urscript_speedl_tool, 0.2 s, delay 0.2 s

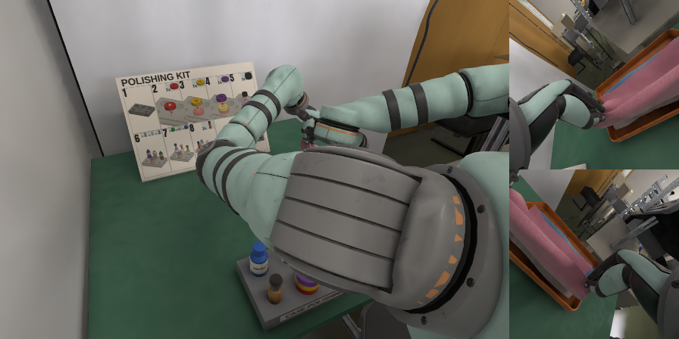R 233 417 536, 0 100 0, 89 0 46, 0, tips 13 35 103, 14 46 105, 4 44 104. L 156 407 717, 0 100 0, -83 1 -56, 0, tips 13 -31 104, 20 -41 105, 4 -42 104. Base. Camera 532, 0 58 82, 100 0 0

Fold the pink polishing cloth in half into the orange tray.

speedl(in_tool([0.002, -0.010, 0.003, 0.00, 0.00, 0.00]), a=5) # right
rq_move(255) # right
set_thumb([0.000, 0.000, 0.000]) # right
set_index([0.000, 0.000, 0.000]) # right
set_middle([0.000, 0.000, 0.000]) # right
speedl(in_tool([0.000, 0.008, 0.005, 0.00, 0.00, 0.00]), a=5) # left
rq_move(255) # left
set_thumb([0.000, 0.000, 0.000]) # left
set_index([0.000, 0.000, 0.000]) # left
set_middle([0.000, 0.000, 0.000]) # left
set_base([0.000, 0.000, 0.00])
